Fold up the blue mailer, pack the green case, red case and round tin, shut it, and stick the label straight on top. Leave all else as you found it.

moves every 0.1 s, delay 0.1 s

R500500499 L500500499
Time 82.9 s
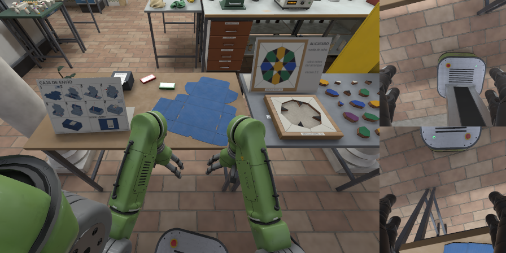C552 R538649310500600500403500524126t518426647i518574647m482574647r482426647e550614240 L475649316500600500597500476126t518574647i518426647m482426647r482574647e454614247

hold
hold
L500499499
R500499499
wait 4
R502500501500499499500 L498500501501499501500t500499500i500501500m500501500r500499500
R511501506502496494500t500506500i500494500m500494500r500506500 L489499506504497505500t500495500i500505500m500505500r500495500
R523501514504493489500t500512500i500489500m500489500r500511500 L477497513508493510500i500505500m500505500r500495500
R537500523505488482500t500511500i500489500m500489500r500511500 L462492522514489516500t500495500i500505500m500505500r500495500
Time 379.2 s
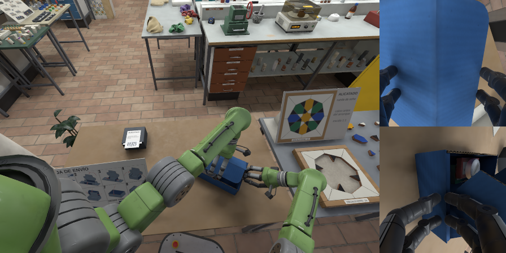C552 R569688321438570535439429534004t518491647i518510647m482510647r482490646e560626241 L536668329486596476453472416114t519558646i518428645m482428645r482558646e491604290

L498507499504500498500
Ri500491497 L497503497506500496500t500498501i500513503r500489501
L497502496506500496500m500507501
L498502497506500497500t500498500i500505500m500505500
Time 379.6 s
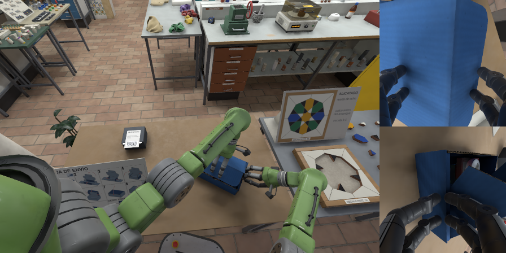C552 R569687321438570535439428534003t518491647i518510647m482510647r482490646e561626241 L536670328490598483452480414098t519556647i518442648m482442648r482549647e487608285

L499501499504500498500t500497500i500505500m500505500r500494500
Lt500496500i500506500m500505500r500493500
Ri500491497 Lt500496500i500506500m500506500r500492500
R500500500500500500500 Lt500496500i500506500m500506500r500491500
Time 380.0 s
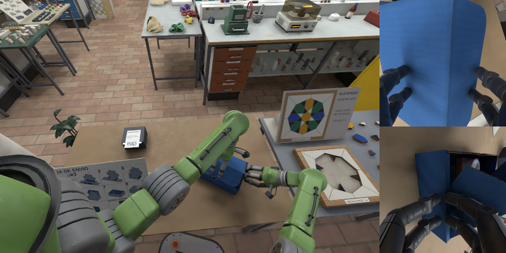C552 R569687321438570535439429534003t518491647i518510647m482510647r482490646e561626241 L536670328492599486452484414089t519551647i518446648m482446648r482547647e486610283

Rm500493497
Rm500495498 Li500504500m500504500
Rm500502500
Rm500504502
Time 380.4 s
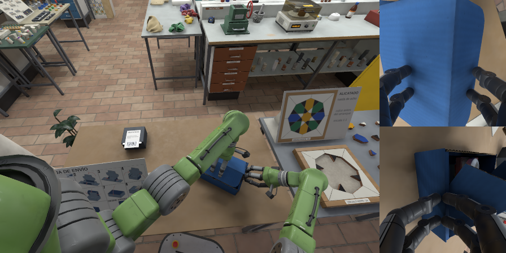C552 R569687321437570535439428534001t518491647i518507646m482505645r482490647e560626241 L536670328492599486452484414085t519549647i518448648m482448648r482544647e485610282

Ri500495498m500504502 L499500499
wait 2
Ri500496498m500501500 L498501499
L498501499501500499500
Ri500497498 L498502499503500498500r500496499
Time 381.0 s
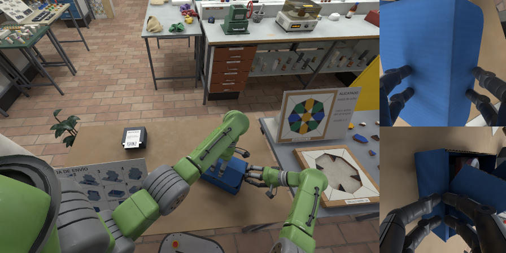C552 R569687321438570535439428534001t518491647i518508646m482509647r482490647e560626241 L535670328492599486452484414084t519549647i518448648m482449648r482543647e485610282

L497502498506500497500
L498502498508500496500t500495499i500507499m500507499r500491499
Ri500497499 L498502498509501495500t500494499i500507499m500507499
L499503499510501494500t500494499i500507499m500507499r500490499
